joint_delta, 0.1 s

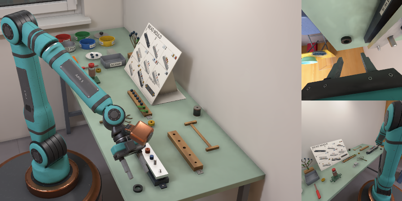R joints 51 -11 132 -63 19 76, 381 -502 73, 24 -76 -61, 96 30 1, 54. Camera 130 -1571 1050, 23 82 -52, 97 -26 1

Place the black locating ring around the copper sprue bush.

R510507502476491520500
